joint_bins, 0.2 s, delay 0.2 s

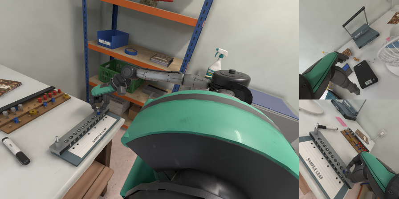R joints 98 112 -98 109 110 -41 -35, 410 -496 813, 5 2 -100, 94 34 5, 1, tips 15 36 124, 16 59 125, 6 45 64, -10 42 57, -22 41 52. L joints 103 53 -45 106 73 -108 41, 516 242 1132, 0 0 -100, -100 0 0, 96, tips 15 12 123, 21 -106 124, 4 -106 125, -13 -107 122, -28 -104 102. Torso joints 167. Base. Head -72 30. Camera 128 -86 1227, 15 -82 -55, -93 -31 21

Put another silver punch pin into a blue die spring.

127 128 128 128 127 129 130 11 128 125 128 128 130 128 128 128 128 128 128 128 128 128 128 128 128 128 128 128 128 128 255 128 128 128 128 128 128 128 128 128 128 128 128 128 128 128 128 128 128 128 128 128
